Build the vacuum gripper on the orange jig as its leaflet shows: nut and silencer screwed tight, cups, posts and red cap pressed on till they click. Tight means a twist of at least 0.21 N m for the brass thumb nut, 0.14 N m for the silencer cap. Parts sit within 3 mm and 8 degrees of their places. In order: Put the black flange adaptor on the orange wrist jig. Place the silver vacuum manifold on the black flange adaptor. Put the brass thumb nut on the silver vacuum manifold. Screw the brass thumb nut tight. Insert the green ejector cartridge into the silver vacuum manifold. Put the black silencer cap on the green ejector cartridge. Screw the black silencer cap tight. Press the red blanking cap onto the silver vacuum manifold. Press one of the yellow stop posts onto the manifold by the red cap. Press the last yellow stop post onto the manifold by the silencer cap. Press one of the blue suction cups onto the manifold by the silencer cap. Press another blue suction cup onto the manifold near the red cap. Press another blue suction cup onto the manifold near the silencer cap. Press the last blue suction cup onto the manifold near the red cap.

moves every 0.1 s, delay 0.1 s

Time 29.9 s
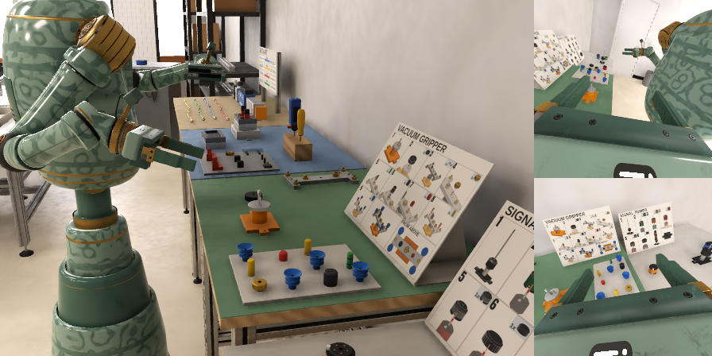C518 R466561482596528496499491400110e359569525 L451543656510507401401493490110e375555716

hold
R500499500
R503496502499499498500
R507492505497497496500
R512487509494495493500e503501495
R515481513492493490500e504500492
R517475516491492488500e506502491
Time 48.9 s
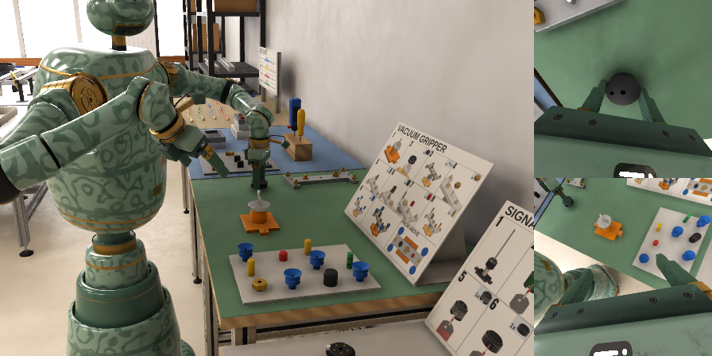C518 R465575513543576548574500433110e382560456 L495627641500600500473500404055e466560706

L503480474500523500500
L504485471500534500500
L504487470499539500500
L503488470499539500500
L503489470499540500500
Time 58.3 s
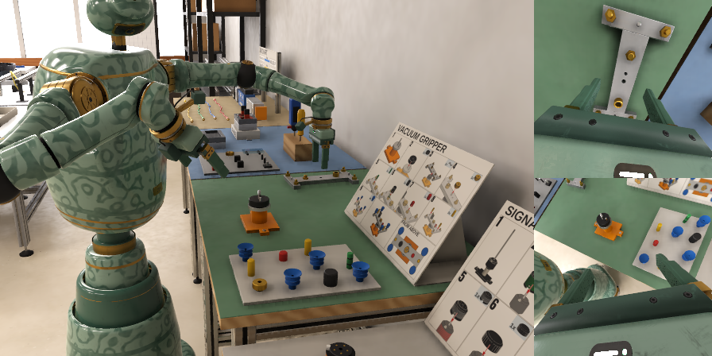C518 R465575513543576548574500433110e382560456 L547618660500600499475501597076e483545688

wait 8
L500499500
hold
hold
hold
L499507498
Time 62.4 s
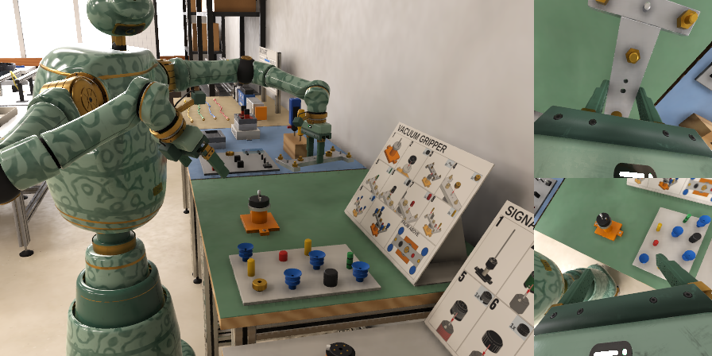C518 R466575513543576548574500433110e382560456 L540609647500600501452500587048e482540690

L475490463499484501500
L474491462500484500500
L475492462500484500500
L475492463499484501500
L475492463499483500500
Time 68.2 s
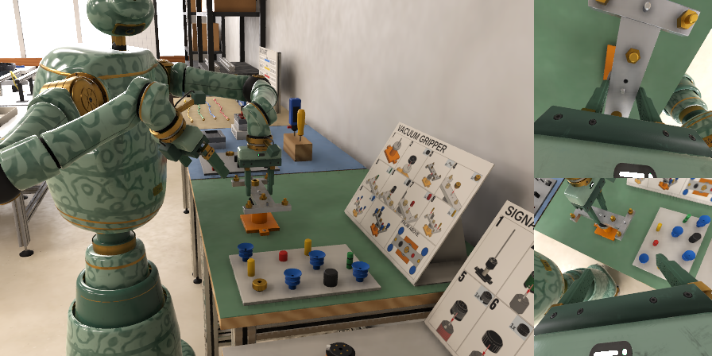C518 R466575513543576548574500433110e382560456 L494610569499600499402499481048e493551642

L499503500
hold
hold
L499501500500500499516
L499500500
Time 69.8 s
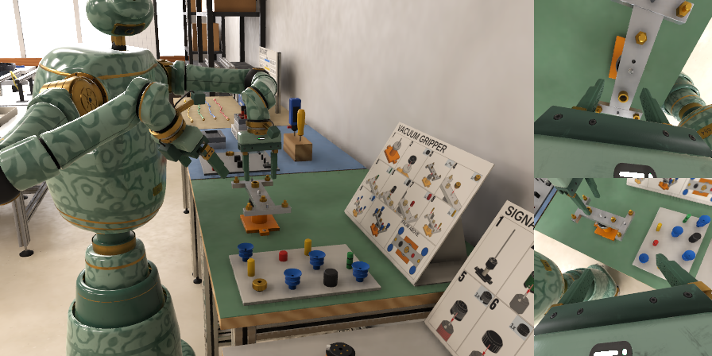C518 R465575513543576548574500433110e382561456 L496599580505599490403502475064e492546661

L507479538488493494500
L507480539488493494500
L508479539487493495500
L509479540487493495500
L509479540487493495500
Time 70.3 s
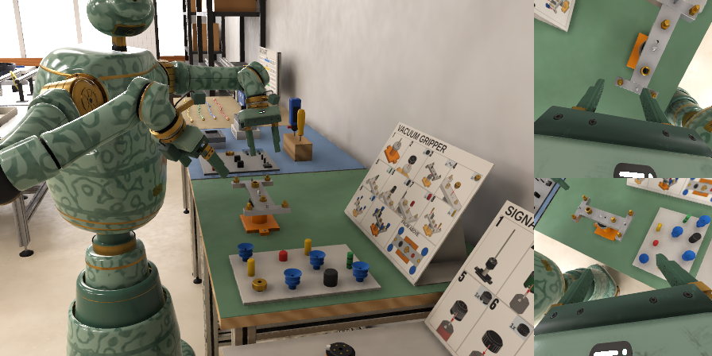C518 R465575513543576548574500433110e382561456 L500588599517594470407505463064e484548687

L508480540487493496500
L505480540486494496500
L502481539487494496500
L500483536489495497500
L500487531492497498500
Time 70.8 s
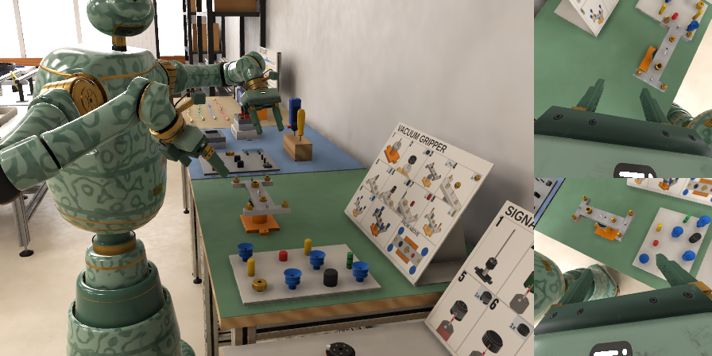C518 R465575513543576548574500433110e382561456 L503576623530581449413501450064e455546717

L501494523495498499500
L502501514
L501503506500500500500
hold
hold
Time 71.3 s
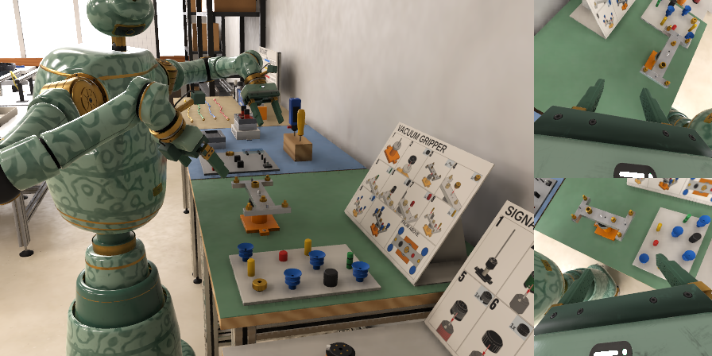C518 R465575513543576548574500433110e382561456 L504575632533577445414499448064e446544721

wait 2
B499499501
B497494507
B495488515
L499499499 B492481523
B489475531
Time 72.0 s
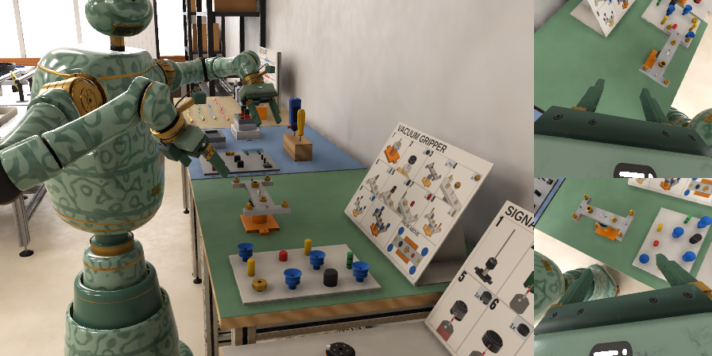C518 R466575513542577549576500435110e383560453 L502575632534577446416499446064e442544720

B487470538
B485465543
B483461548
B483459551
B482456554
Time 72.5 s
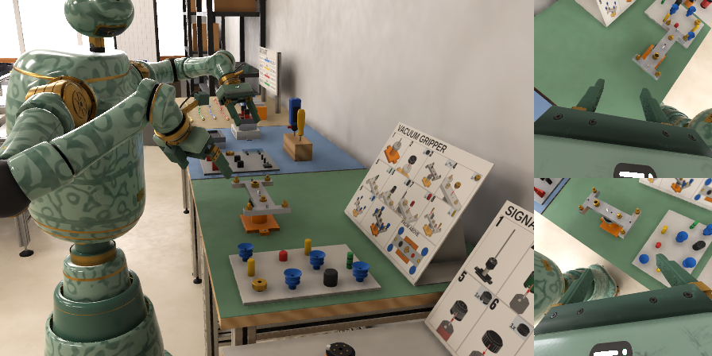C518 R466575509533576555586500448110e397560436 L482575633543577452426499433064e404544709

B481455555
B481455555
B482456554
B483459551
B484461548
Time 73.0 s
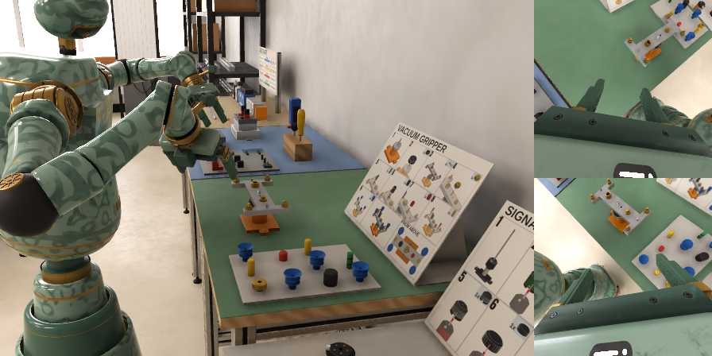C518 R468575506521576561594500467110e415560419 L458575630552577462441500419064e366544688

B485466542
B487471536
B489476529
B492482522
B495489514
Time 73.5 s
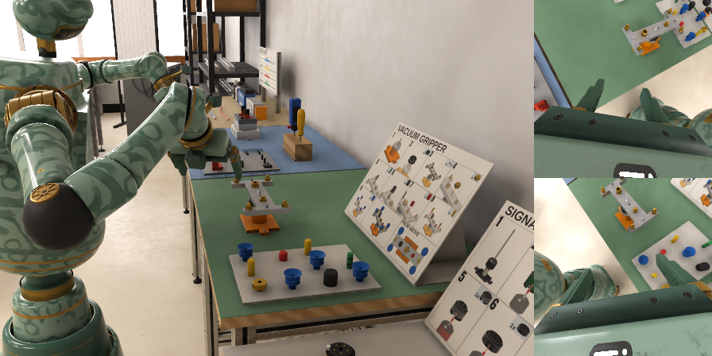C518 R470575503513576563598500480110e426560412 L443575626556577469452500412064e348544674

B498495507
hold
hold
hold
hold
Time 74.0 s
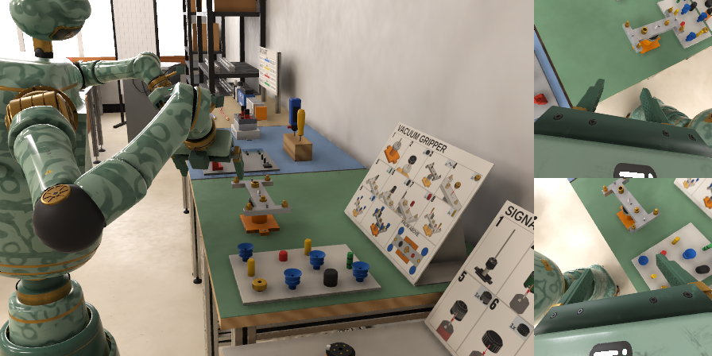C518 R470575504511576563598500482110e429561411 L440575625557577471455499411064e344544670

R505508495497502502460e502504502
R511517490493504504460e505507505
R515522487490505505460e509503506
R517524486488506506480e512499507
R518525484486507506500e514501509
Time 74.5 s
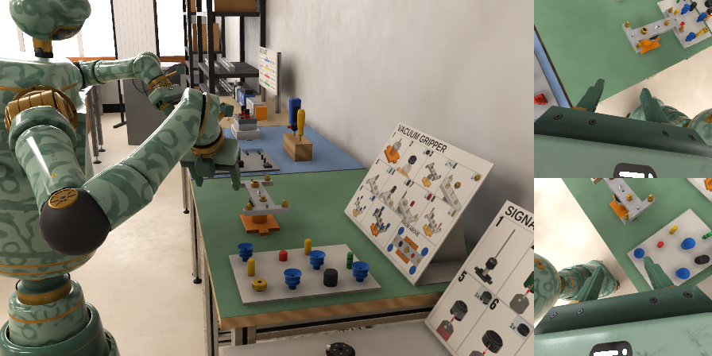C518 R474582500510582556597504477068e431562412 L440575625557577471455499411064e344544670

R518526483485508506500
R517527484485508506500
R517527484485509506500
R517526483485509505500
R516526483485509504500
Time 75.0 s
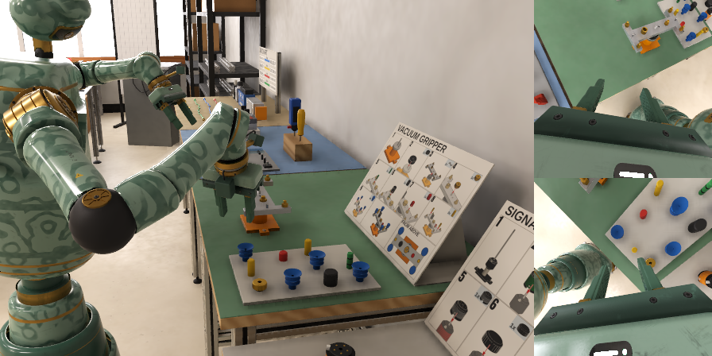C518 R484596491505595531592507462050e439565418 L440575625557577471455500411064e344544670

R515526484486509503500
R515525485486508503500
R514523486488507502500
R512522488490506501500
R507520493
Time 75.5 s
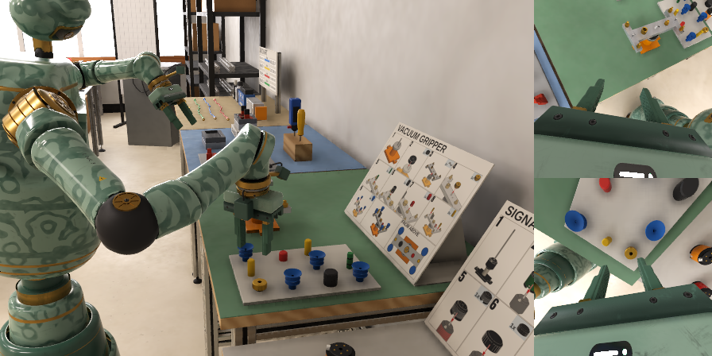C518 R493611481501600504584501446050e446570426 L440575625557577471455499411064e344544670

R503517497498501500500
R500510499
hold
hold
hold
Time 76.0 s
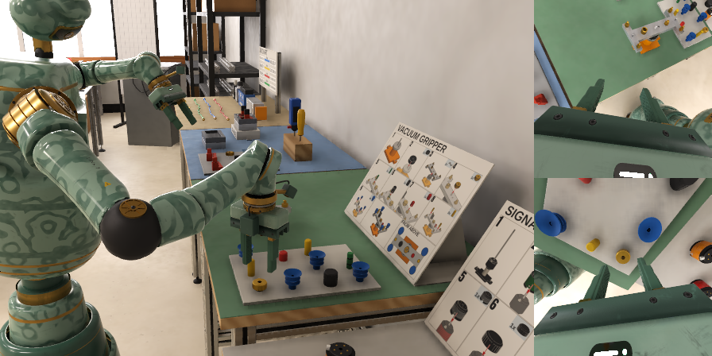C518 R494617480500600500583500444050e446572427 L440575625557577471455499411064e344544670

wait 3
R500510500
R501520500
R500523500
R500520500
R500515500
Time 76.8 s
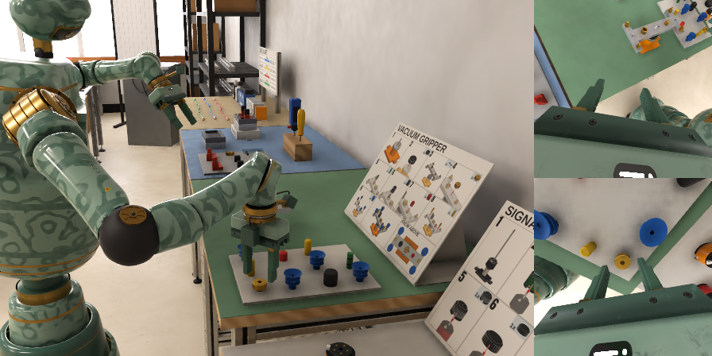C518 R495624480500600500583500444050e444575428 L440575625557577471455499411064e344544670

R500510500
R499505500
hold
hold
hold
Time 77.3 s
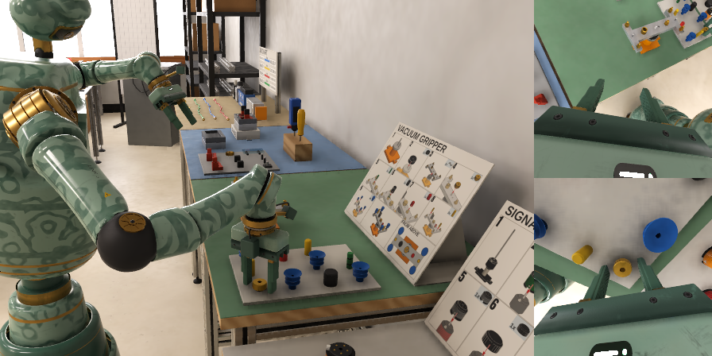C518 R494629480500600500583500444050e443578428 L440575625557577471455499411064e344544670

R500500500500500500460
R500500500500500500460
R500499500500500500462
hold
hold
hold
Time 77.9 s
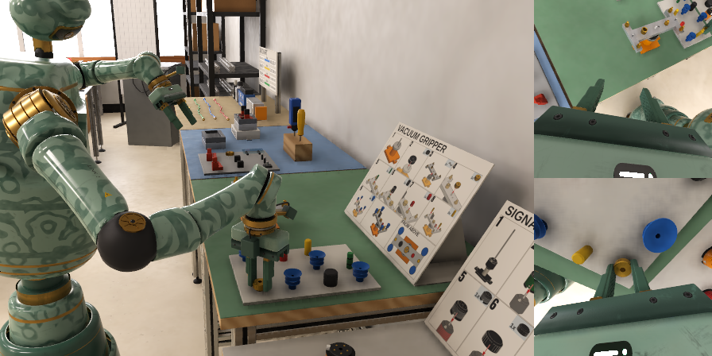C518 R495629480500600500583500444027e443578429 L440575625557577471455499411064e344544670

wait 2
R500492500
R499483500
R499472500
R500463501
R500456508500499501500
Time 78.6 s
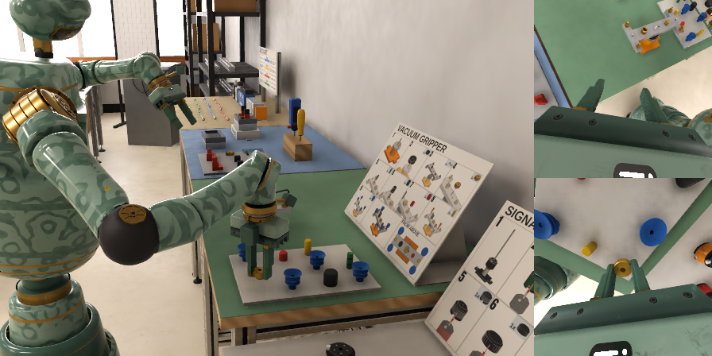C518 R495620480501600500583499444027e445574427 L440575625557577471455499411064e344544670

R499455518500497501500
R498463533500497500500
R497475546500497500500
R497483553500497501500
R498488555500497500500e526499545
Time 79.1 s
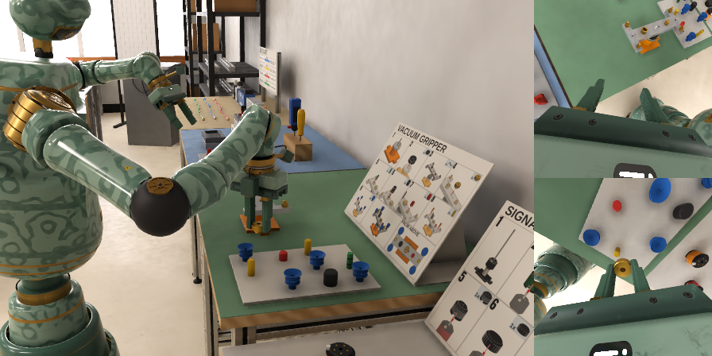C518 R494602497500600500585500448027e455566435 L440575625557577471455500411064e344544670

R497491555500497500500
R496493555500497500500
R497495555501497500500
R497496555501497499500
R497496555501497499500
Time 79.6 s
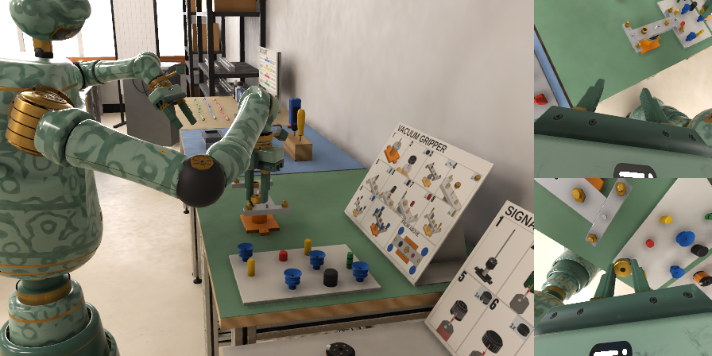C518 R493598530500600499588500453027e469564465 L440575625557577471455500411064e344544670

R497497556501497500500
R497498555501497500500e499501554
R497499553501497499500e495502553
R497502547501497499500e492502547
R498505539e491503539
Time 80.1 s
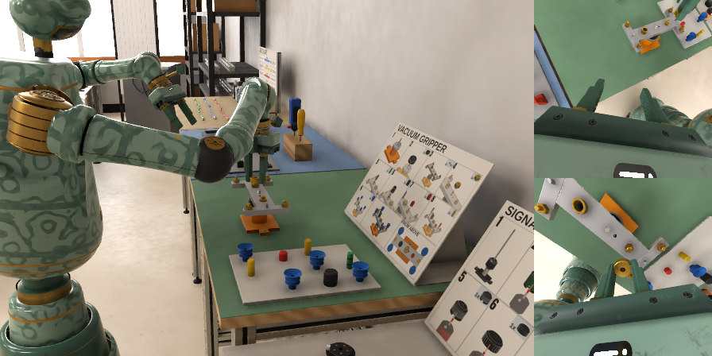C518 R492597557500600499591500458027e469563489 L440575625557577471455500411064e344544670

R499510523
R500514508
R500510501
hold
hold
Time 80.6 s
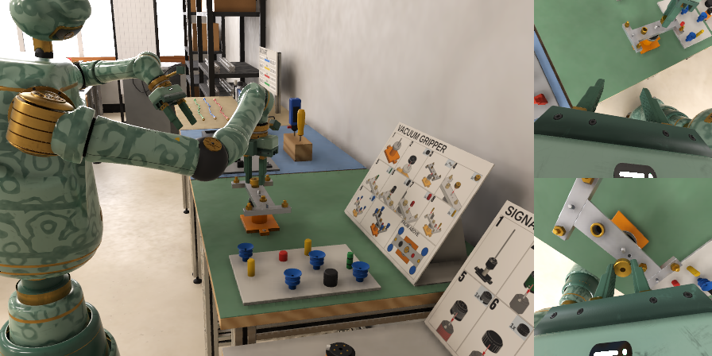C518 R492601565500600500591500459027e466566500 L440575625557577471455499411064e344544670

hold
hold
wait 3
R504503504500500501500
R508506509501499501500
R506508509
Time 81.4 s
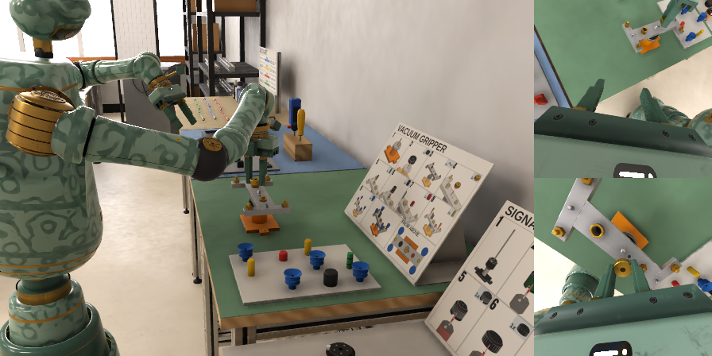C518 R494603566499600499591501459027e465566503 L440575625557577471455500411064e344544670

R503507505501500500500
R501505502
R500504500
R500504500
R500503500
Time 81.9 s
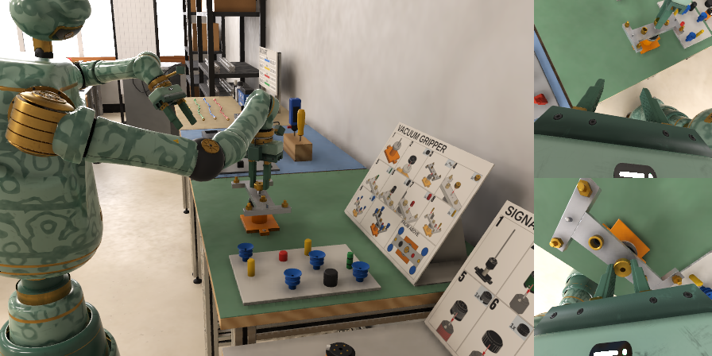C518 R495606568499600501591501459027e464567505 L440575625557577471455499411064e344544670

R500504499
R500505499
hold
hold
R500502499500522500500
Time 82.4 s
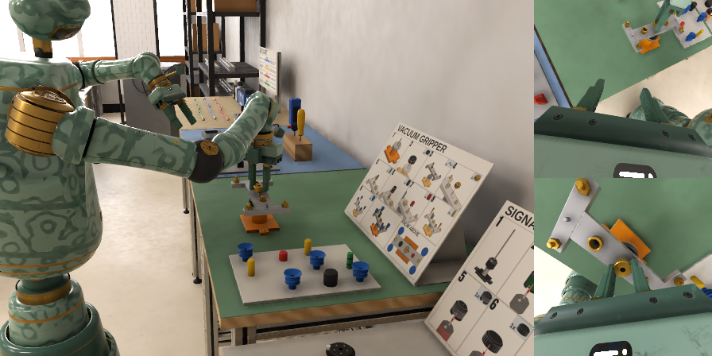C518 R495607568499600501591501460027e464568505 L440575625557577471455499411064e344544670

R500502500499544501500
R500502500499552501500
R500502500499553502500
R501502500499553502500
R501502500499552502500
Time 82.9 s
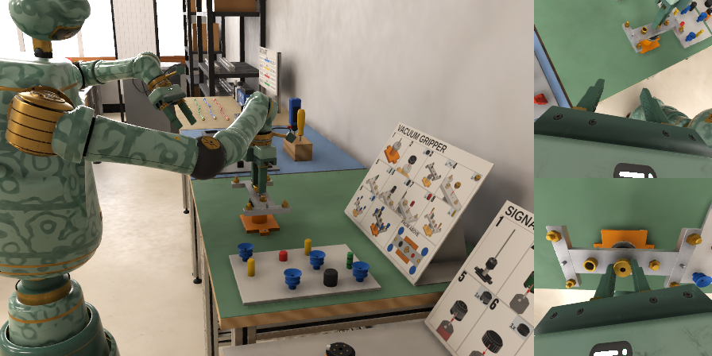C518 R495607569500600501524501403027e465565503 L440575625557577471455500411064e344544670

R501502500499552502500
R501502500499553502500
R501502500499553501500
R501502500498552501500
R501502499498553502500
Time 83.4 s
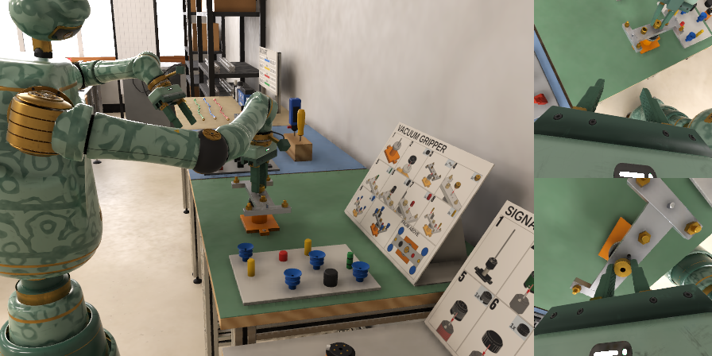C518 R495607569500600501433501426027e467561502 L440575625557577471455500411064e344544670

R501502499499554502500
R501502499498553502500
R501502499498553502500
R501502499498553502500
R501502499498553502500
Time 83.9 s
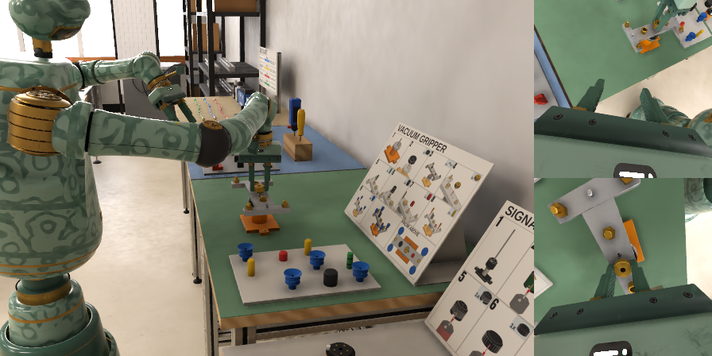C518 R495607569500600501401500516027e468557501 L440575625557577471455500411064e344544670

R500502499499553503500
R500502499499553503500
R500502499499552503500
R500502499499553502500
R500502499499553502500
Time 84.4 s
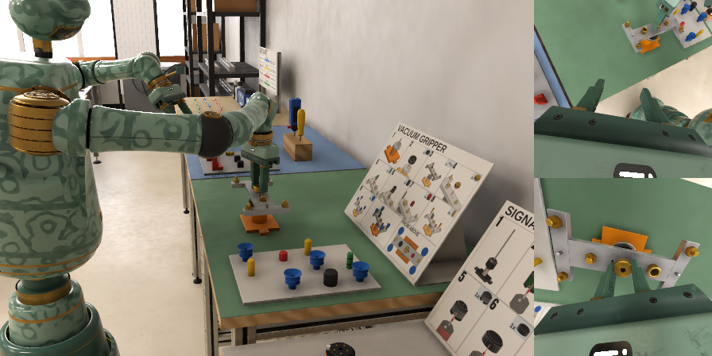C518 R496607569500600500450500586027e469553501 L440575625557577471455499411064e344544670

R499502499499553502500
R499502499499553502500
R499502499499553502500
R499502499499552502500
R499502499499549502500
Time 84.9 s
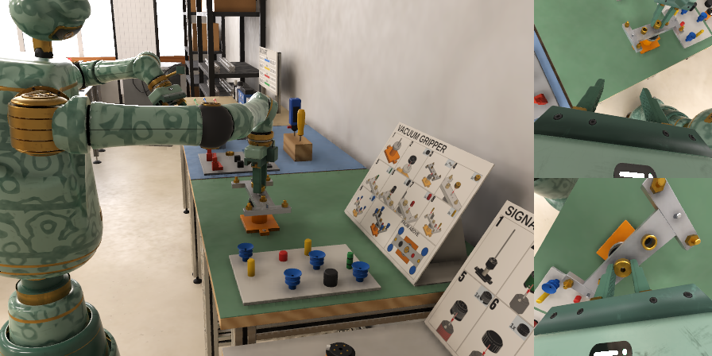C518 R496608568500600501545499589027e469548501 L440575625557577471455499411064e344544670

R499502499499531501500
R499502500499511501500
hold
hold
R500500500500500500500
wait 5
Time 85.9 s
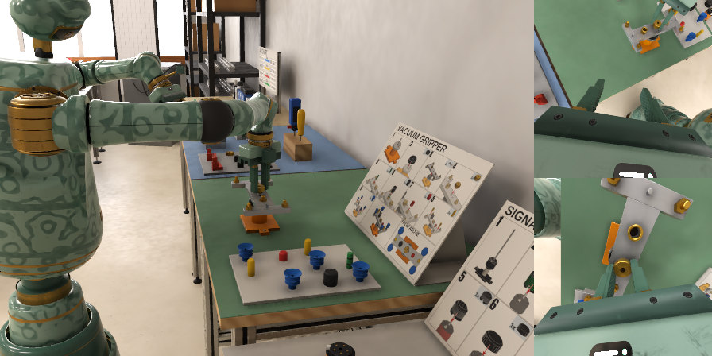C518 R496608568500600501574499567027e470546501 L440575625557577471455499411064e344544670

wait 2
R500499500500500500515
R499500500500500500512
R499502500500500501500
R499502499500487501500
R499500499500466500500
R500499500501452499500
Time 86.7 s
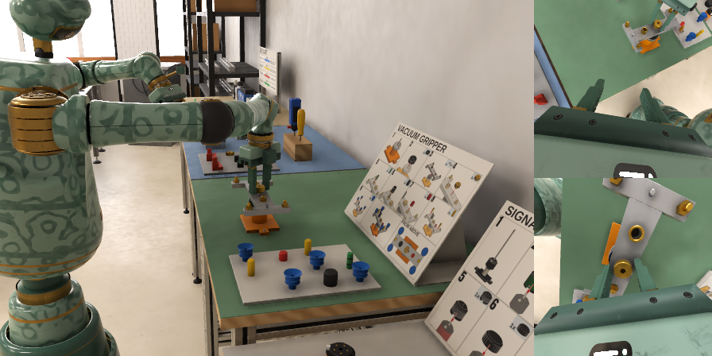C518 R495608568499600501569500573039e470546501 L440575625557577471455499411064e344544670

R500499500501448498500
R500500499501448498500
R499499500501449499500
R500500500500449499500
R500500500500448498500
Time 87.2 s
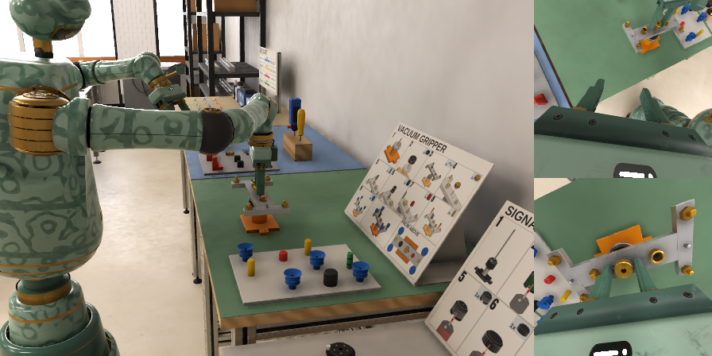C518 R495608568499600501481499598039e469552501 L440575625557577471455499411064e344544670

R500500500501448499500
R500499500501449499500
R499499499501449499500
R499499500501448498500
R500500500501448498500
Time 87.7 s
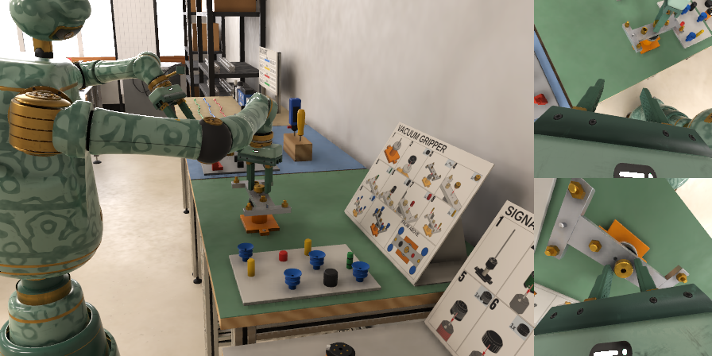C518 R495608568500600501404500530039e468557501 L440575625557577471455499411064e344544670

R500499500500448499500
R500499500500448499500
R499499500501449499500
R499500500501449498500
R500500500501449498500
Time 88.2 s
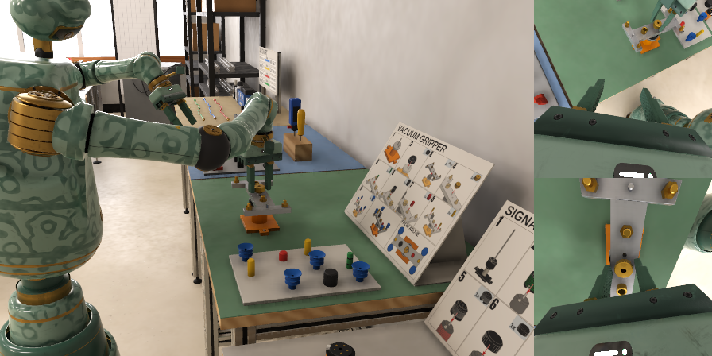C518 R495608569500600501422501437039e467562501 L440575625557577471455499411064e344544670

R500499500501448499500
R500499499501448499500
R500499500501448498500
R499500500501449498500
R499500500501449499500
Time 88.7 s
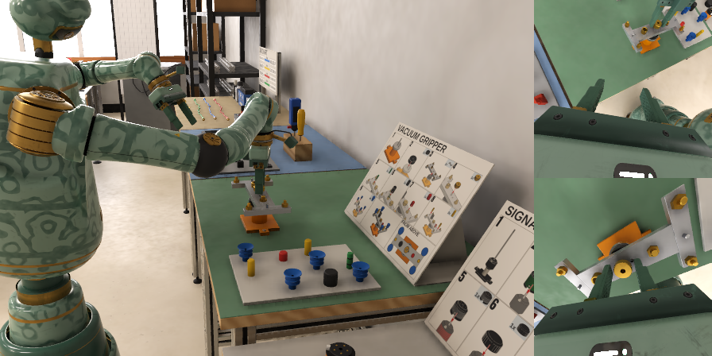C518 R495608569500600502509502400039e466565502 L440575625557577471455499411064e344544670

R500499500501448499500
R500499499501449499500
R499500499501448498500
R499500500501448498500
R499499500501449499500
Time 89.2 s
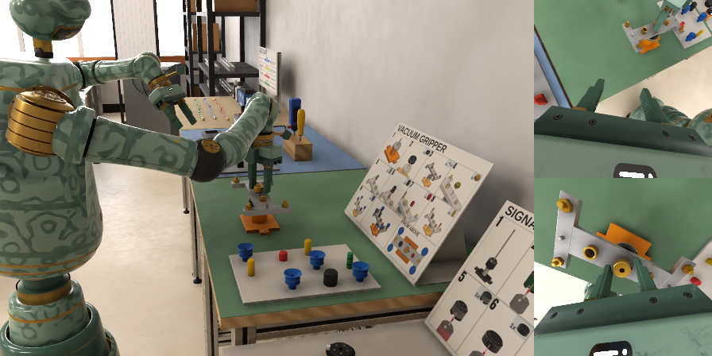C518 R495608569499600502588502453039e464568504 L440575625557577471455499411064e344544670

R500499500500463499500
R500500500500483499500
hold
R500499499
R500499499500501500461
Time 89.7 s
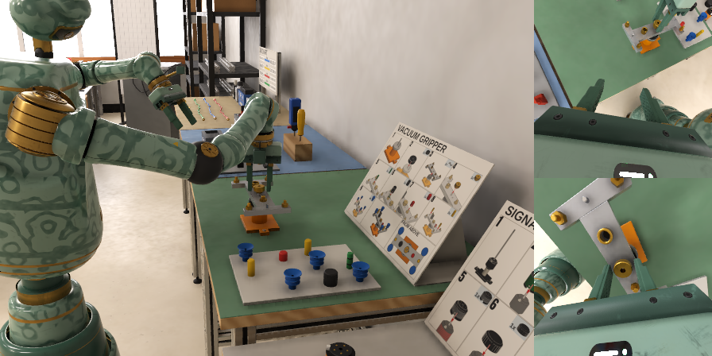C518 R495608569499600501600501495039e463569505 L440575625557577471455499411064e344544670

hold
hold
hold
hold
R500500500500514500500
R500500500499535501500
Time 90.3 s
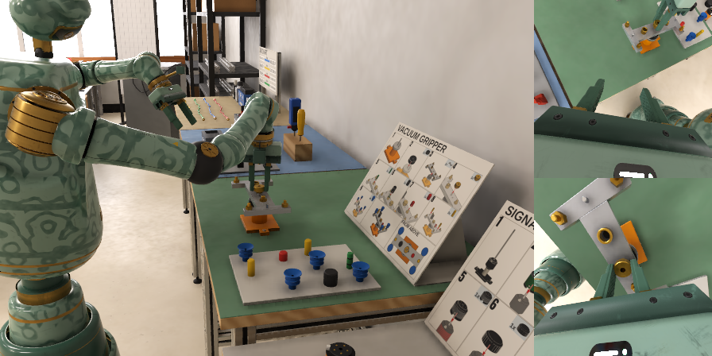C518 R495607569499600502600501492027e463569505 L440575625557577471455499411064e344544670

R500500500499547502500
R500500500499551502500
R500500500499552503500
R500500500499552503500
R500500500499552503500
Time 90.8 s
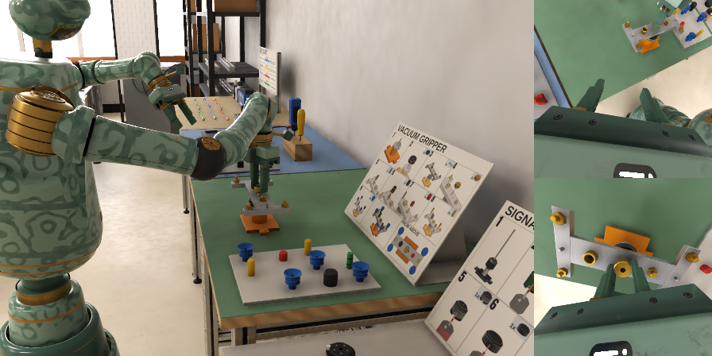C518 R495607569500600501556501417027e465566503 L440575625557577471455499411064e344544670

R500500500500552503500
R500500500500552502500
R500500500499552502500
R500500500499552502500
R500500500499552502500
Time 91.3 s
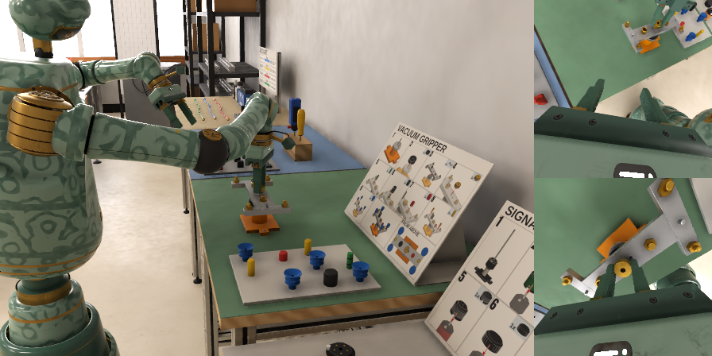C518 R495608569499600501462501408027e467562502 L440575625557577471455499411064e344544670

R500500500499552502500
R500500500499552502500
R500500500498552502500
R499500500498552502500
R499500500499552502500
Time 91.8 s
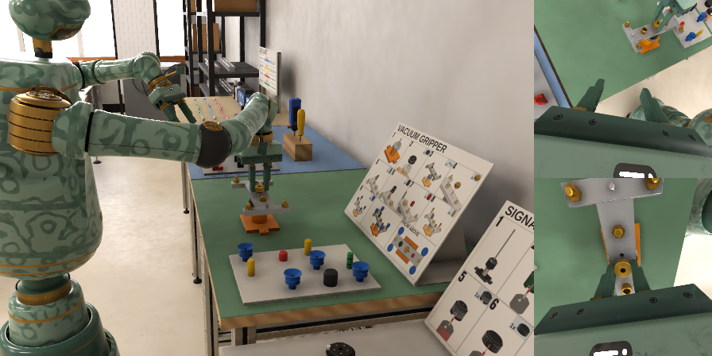C518 R495608569500600502402500480027e468558501 L440575625557577471455500411064e344544670

R499500500499552503500
R499500500499552503500
R499500500499552503500
R499500500499552503500
R499500500499551503500
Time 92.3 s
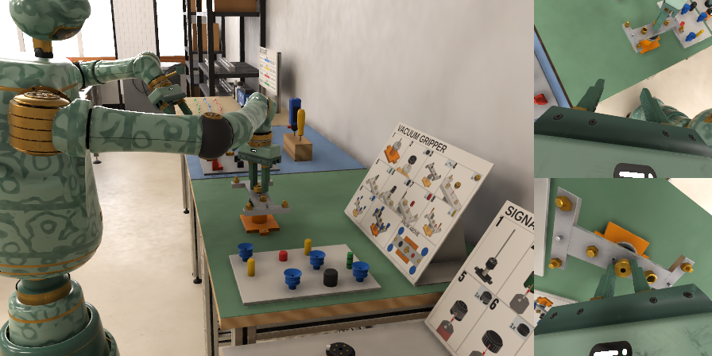C518 R495608568501600501430500571027e469553500 L440575625557577471455499411064e344544670

R499500501500551503500
R499500501500552503500
R499500501500552503500
R499500500500552502500
R499500500500552502500
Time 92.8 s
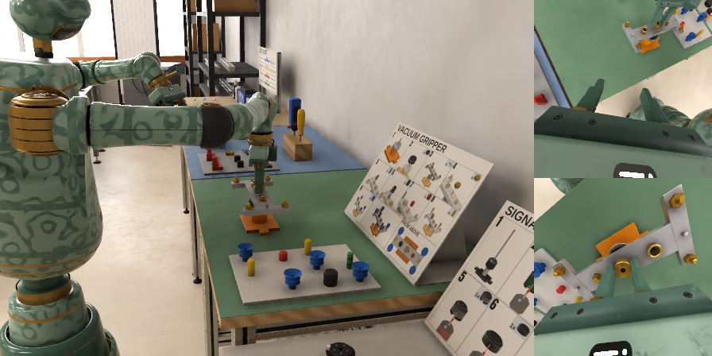C518 R495608568499600501520499598027e469548501 L440575625557577471455499411064e344544670

R499500500499551502500
R499500501499538502500
R499500501499517501500
hold
hold
